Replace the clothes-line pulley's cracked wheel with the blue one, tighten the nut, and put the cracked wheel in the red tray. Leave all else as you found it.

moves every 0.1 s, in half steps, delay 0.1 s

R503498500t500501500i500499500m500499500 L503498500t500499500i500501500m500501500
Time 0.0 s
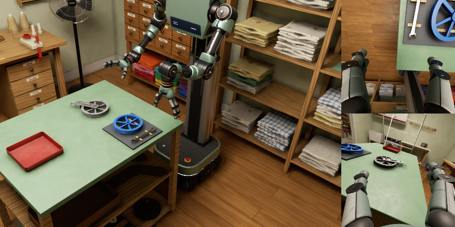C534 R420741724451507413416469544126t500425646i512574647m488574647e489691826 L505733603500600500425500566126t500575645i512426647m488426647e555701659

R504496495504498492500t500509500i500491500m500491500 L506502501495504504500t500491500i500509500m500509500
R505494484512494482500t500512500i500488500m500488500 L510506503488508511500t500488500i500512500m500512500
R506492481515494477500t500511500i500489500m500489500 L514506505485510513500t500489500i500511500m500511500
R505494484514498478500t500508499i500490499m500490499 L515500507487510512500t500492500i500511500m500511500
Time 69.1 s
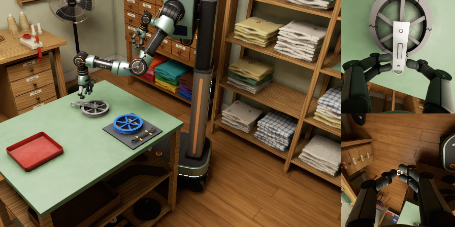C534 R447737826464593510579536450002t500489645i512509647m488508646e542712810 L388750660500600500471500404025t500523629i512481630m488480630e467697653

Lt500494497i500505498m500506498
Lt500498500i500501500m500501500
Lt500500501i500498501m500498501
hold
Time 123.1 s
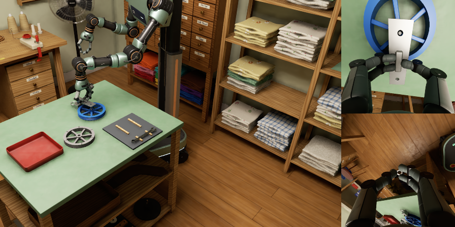C534 R356737791466593484592536514002t500489645i512509647m488508646e439712841 L386757654501600500445500416009t500514629i512488630m488488630e455696693

L503498500
hold
L503498500500498500500
hold
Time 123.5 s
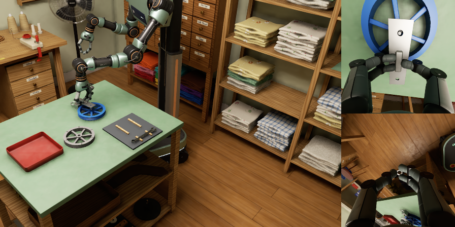C534 R357737791466593484592536514002t500489645i512509647m488508646e439712841 L386757654500600500445500416009t500514629i512488630m488488630e455696693

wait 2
L501498502
L500500503
L500504503
L501506502
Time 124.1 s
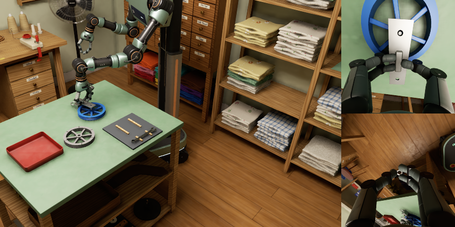C534 R357737791466593484592536514002t500489645i512509647m488508646e439712841 L385758654500600500446500416009t500514629i512488630m488488630e455696693

L501504502
L501502502i500508496m500508496
L503500500
L503500500
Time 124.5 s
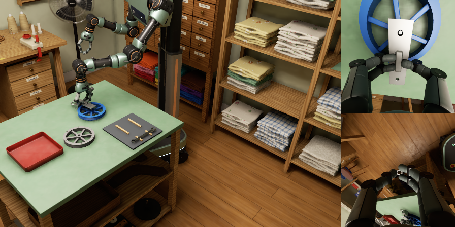C534 R357737791466593484592536514002t500489645i512509647m488508646e439712841 L385759655500600500446500416009t500514629i512488630m488488630e455696693

L503502500
L501502502
L501502502
L501500502
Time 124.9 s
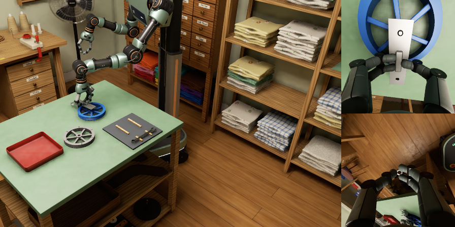C534 R357737791466593484592536514002t500489645i512509647m488508646e439712841 L385760654500600500446500416009t500514629i512488630m488488630e455696693

L503500500
L503500500
L503502500
L503504500
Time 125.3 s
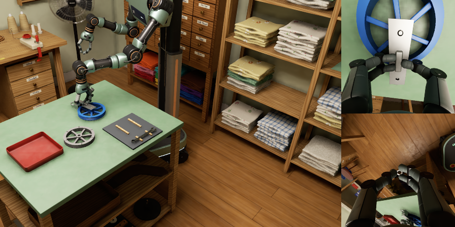C534 R357737791466593484592536514002t500489645i512509647m488508646e439712841 L385761655500600500446500416009t500514629i512488630m488488630e455696693

L501506502
L501508502
L501508502
hold
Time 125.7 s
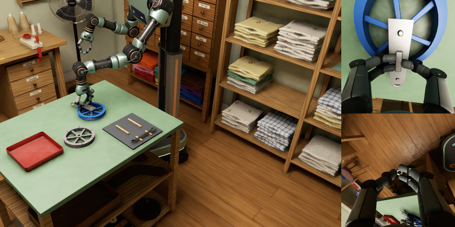C534 R357737791466593484592536514002t500489645i512509647m488508646e439712841 L385763655500600500446500416009t500514629i512488630m488488630e455696693

hold
L503496500
hold
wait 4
L501498502t500496498i500504498m500504498
